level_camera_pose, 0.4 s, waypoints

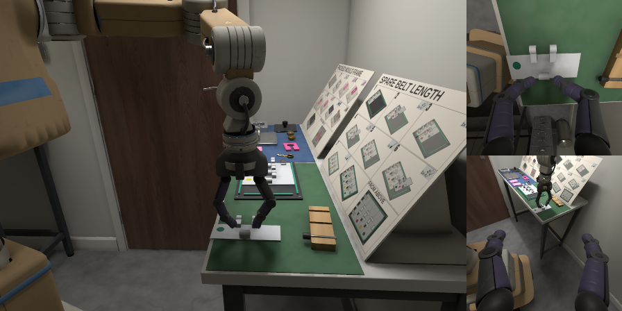R -254 105 191, 60 45 66, 75 -4 -66, 126, tips 0 -74 146, 0 74 147. L 4 309 478, 0 100 0, 99 0 -12, 29, tips 0 23 146, 0 -23 147. Camera 347, -2 34 94, 100 6 0
R437526298560545566575496434126t500500500i500500500 L501577370500600500599500488029t500500500i500500500

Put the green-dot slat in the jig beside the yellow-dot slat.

L501582369499600500599501487029
